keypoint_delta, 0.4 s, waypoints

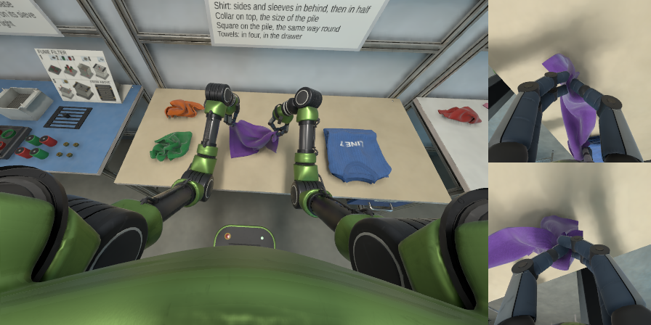R 167 645 500, 0 100 0, 90 0 -43, 0, tips 0 -10 141, 12 -8 142, -12 4 146. L -57 644 558, 1 100 0, 51 -1 86, 0, tips 0 8 145, 12 -8 146, -12 -7 146. Base. Head 3 63. Camera 1645, 0 89 45, 100 0 0

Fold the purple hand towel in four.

R495500468500501499500501499t500522487i500485489m500475485 L495500468500500500500500500t500468478i500526486m500525486 B526497500
